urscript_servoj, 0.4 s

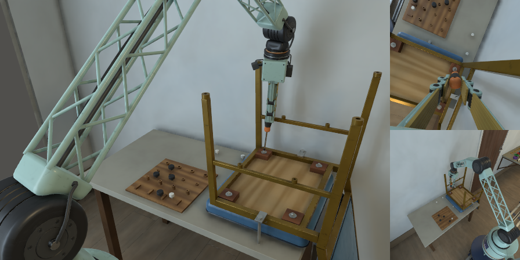R joints 54 46 79 6 51 -115, 606 -737 286, 11 -2 -99, 84 -54 10, 32. Torso joints 46. Base. Camera -447 -189 803, 87 -20 -44, -25 -97 -6
servoj([0.9373, 0.8006, 1.3798, 0.1064, 0.8847, -2.0027])
rq_move(209)
set_torso([0.046])
set_base([0.000, 0.000, 0.0000])

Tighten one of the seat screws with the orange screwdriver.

servoj([0.9366, 0.8073, 1.3729, 0.1027, 0.9035, -1.3528])
rq_move(255)
set_base([0.000, 0.000, 0.0001])
